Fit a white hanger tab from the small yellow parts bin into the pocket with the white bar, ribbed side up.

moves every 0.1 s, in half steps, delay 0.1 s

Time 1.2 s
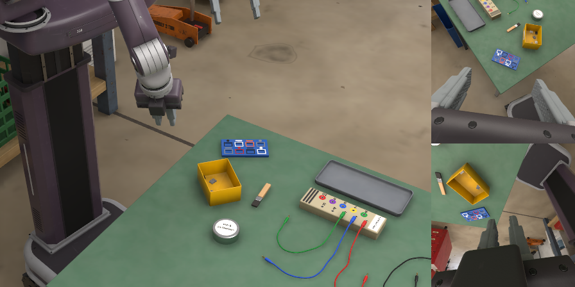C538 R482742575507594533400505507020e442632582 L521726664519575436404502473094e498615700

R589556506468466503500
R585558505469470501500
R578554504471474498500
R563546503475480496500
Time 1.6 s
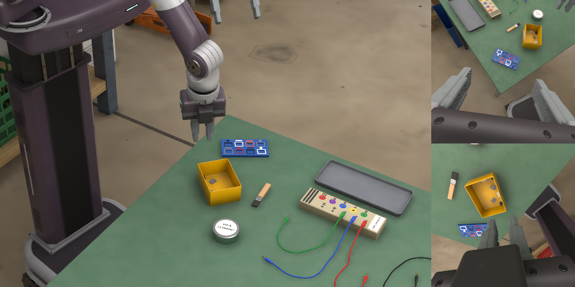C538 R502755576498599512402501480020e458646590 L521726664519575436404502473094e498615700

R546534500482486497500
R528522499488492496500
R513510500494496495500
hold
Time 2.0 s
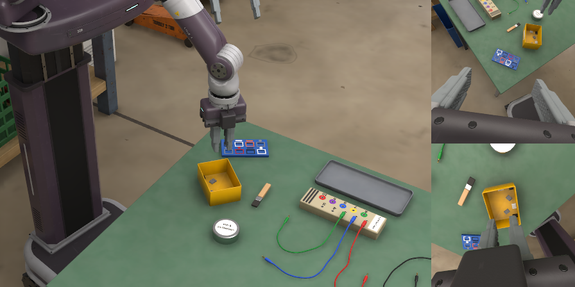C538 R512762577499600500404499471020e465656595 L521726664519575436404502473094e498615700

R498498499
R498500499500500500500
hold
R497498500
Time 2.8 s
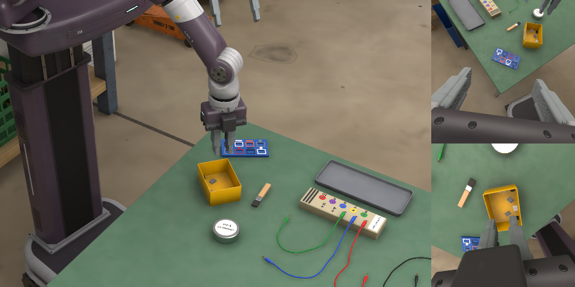C538 R512765576500600500404500471020e465659595 L521729664519575436404502473094e499617700

R497544500e501546498 L497542500e506544499
R497538500e500540500 L496538499e500540500
R497532500e500536500 L496534499e498536499
R496524499e497530500 L496524499e491528498
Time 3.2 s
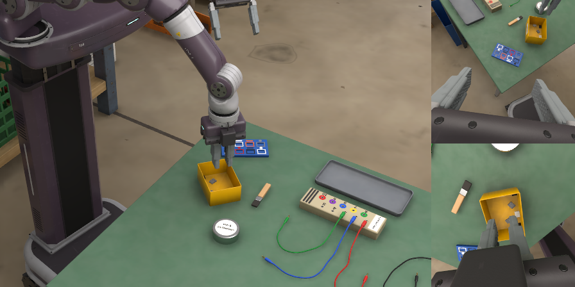C538 R512775576500600500404500471020e465668595 L521739664519575436404502473094e500626700

Le488512499
hold
hold
hold
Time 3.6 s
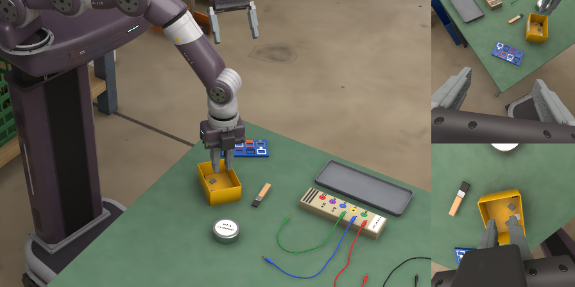C538 R512777576500600500404500471020e465672596 L521741664519575436404502473094e498630700

hold
R498508499503500500500
R498520499504500501500
R498538496506500502500 L497498500
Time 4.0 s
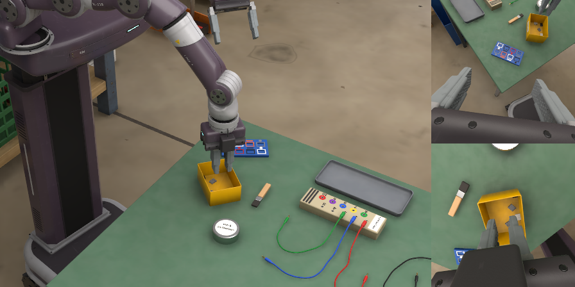C538 R512779576500600501404500471020e465673595 L521741664519575436404502473094e498630700

R498554493509500502500
R498562493509498502500
R499558494509498502500
R498544496507500501500
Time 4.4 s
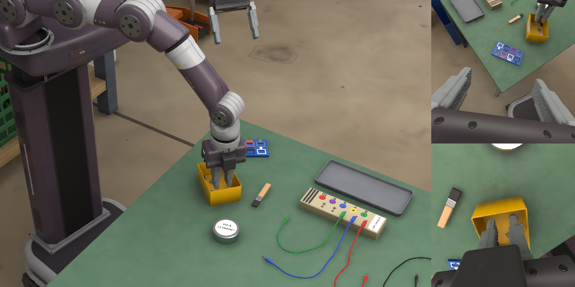C538 R512791575497600507405499470020e466685592 L521741664519575436404502473094e498630700

R497528498506500499500
hold
R497502500
hold
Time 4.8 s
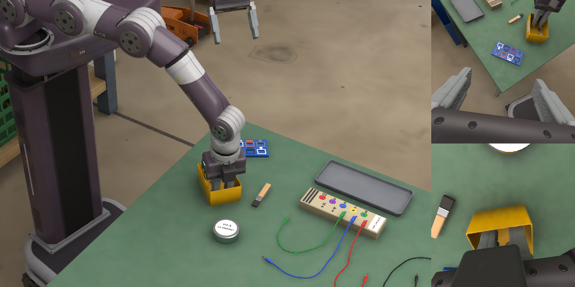C538 R512796575497599511405500470020e466694591 L521741664519575436404502473094e498630700

hold
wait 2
R496496499
hold
hold
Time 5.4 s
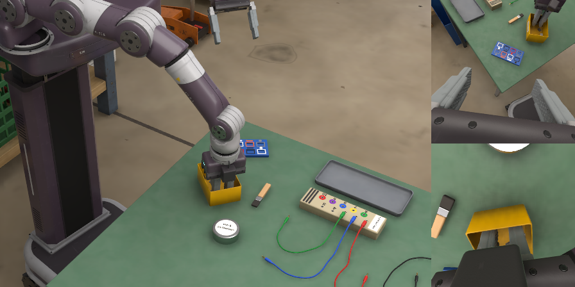C538 R512796575497599511405500470020e466693591 L521741664519575436404502473094e498630700

hold
R498502499
R500504497
R498504496
R497506498
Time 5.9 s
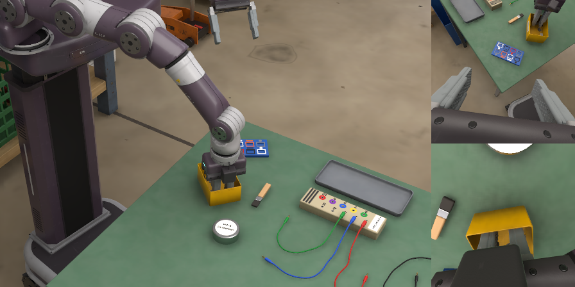C538 R512797574497599511405500470020e466694591 L521741664519575436404502473094e498630700

R497506500
R497504500
R498500499500500500500
hold
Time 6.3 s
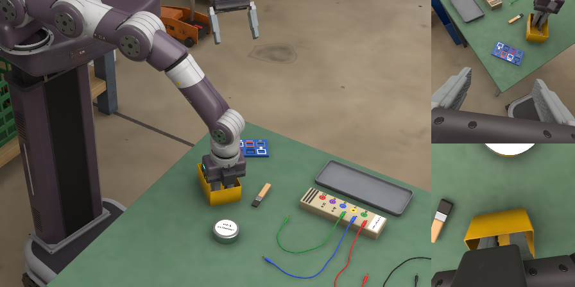C538 R512798574497599511405500470020e466696590 L521741664519575436404502473094e498630700

hold
R497500500500500500492
hold
hold
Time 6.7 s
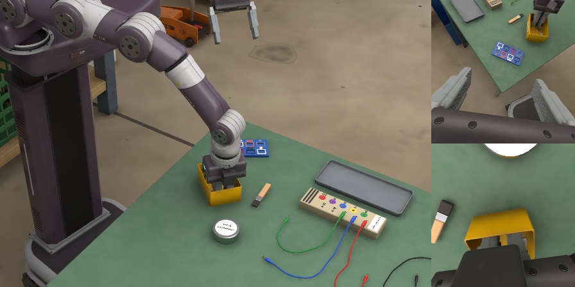C538 R512798574497599511405500470015e466696590 L521741664519575436404502473094e498630700

hold
hold
hold
R496500502
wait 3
R496492502
R495482504
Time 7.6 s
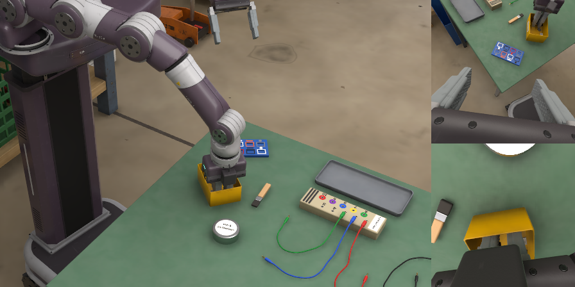C538 R512798574496599511405500470015e466696591 L521741664519575436404502473094e498630700

R498466503
R498456503
R497448500
R497448500
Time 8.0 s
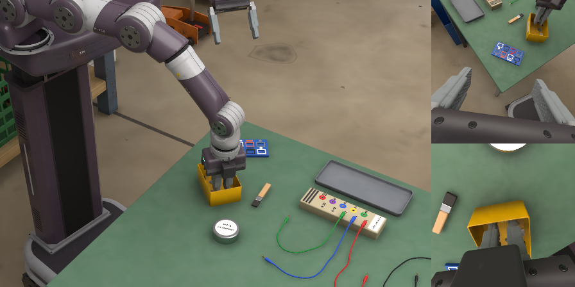C538 R512792575497599511405500470015e466689591 L521741664519575436404502473094e498630700

R497460500
R497476500
R497488500
hold
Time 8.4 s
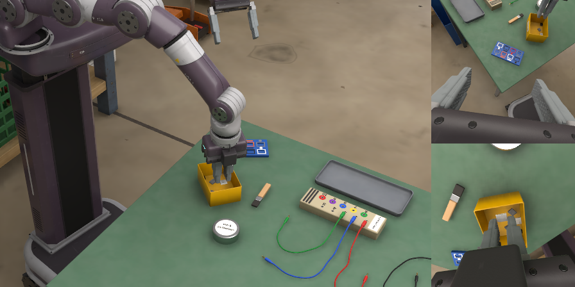C538 R512784575497599511405500470015e465682591 L521741664519575436404502473094e498630700

hold
hold
R498498509502502501500
R501498521502504501500
R505496539500506500500
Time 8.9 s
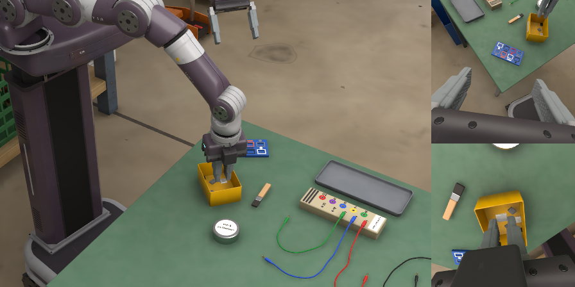C538 R512783576496599511404500470015e465682592 L521741664519575436404502473094e498630700

R509494560499508502500
R513494578500510503500
R517496592500512503500
R518498597502514501500
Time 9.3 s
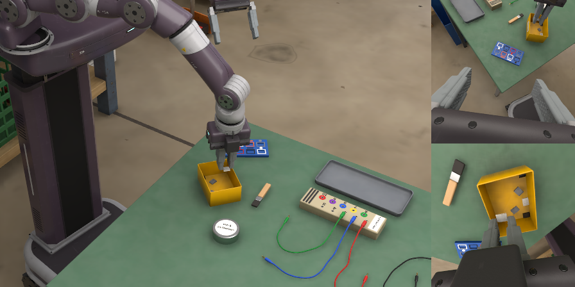C538 R515783588495599511403498476015e468679599 L521741664519575436404502473094e498630700

R517500599500514500500
R519504600500514500500
R520510599501514498500
R517520592501514496500
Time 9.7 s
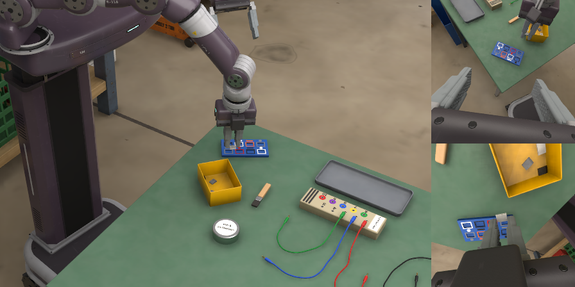C538 R519783610496599511401497487015e471679612 L521741664519575436404502473094e498630700

R514528579501512496500
R512534557502508497500
R506538532502504497500
R502532514
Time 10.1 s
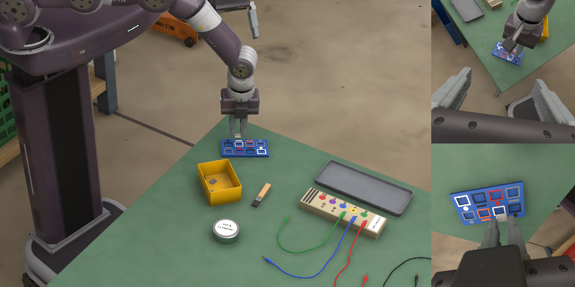C538 R523789627498599511400499495015e473684622 L521741664519575436404502473094e498630700

R499522502
hold
R498502499
hold
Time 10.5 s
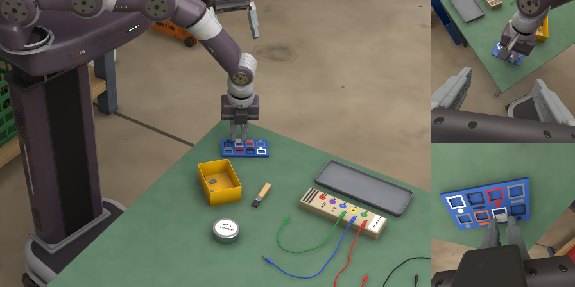C538 R523795629499599512400500496015e473689623 L521741664519575436404502473094e498630700

hold
hold
hold
R498502499500502500500
R500506497498502499500
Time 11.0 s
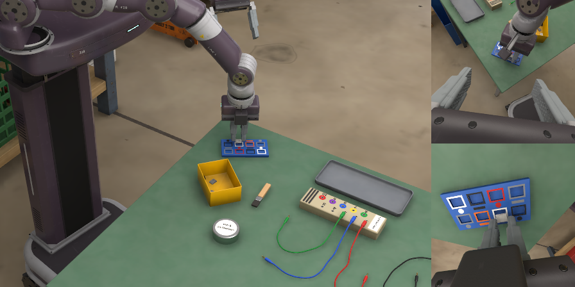C538 R524795629499599512400500496015e473690623 L521741664519575436404502473094e498630700

R498508499
R498506499
R498504499
R498502499
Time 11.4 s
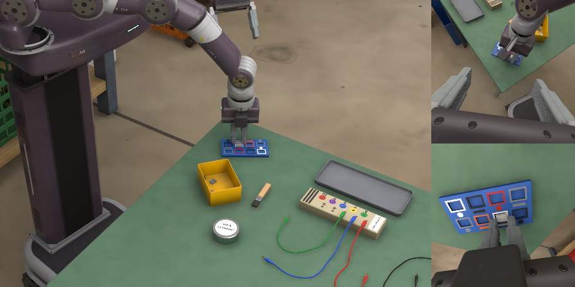C538 R524797628500599511400500497015e474691623 L521741664519575436404502473094e498630700

hold
R497500500
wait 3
R497498500500500500506
hold
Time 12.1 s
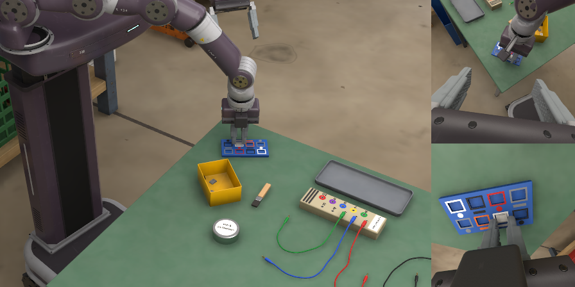C538 R524797628500599511400500497017e474692623 L521741664519575436404502473094e498630700

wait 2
R497496500
R497490500
R497480500501500498506
R496466499499500494500
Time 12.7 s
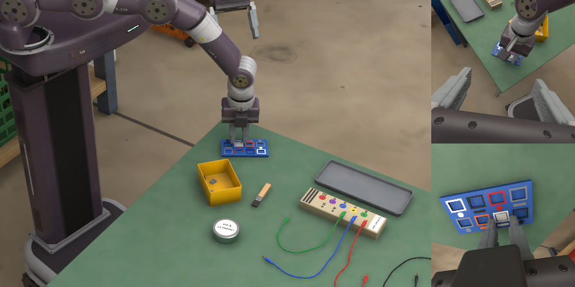C538 R524796628500599511400500497021e474691623 L521741664519575436404502473094e498630700

R493458499500500487508
R492456501502500478500
R487458500501500473508
R486464499501500476500
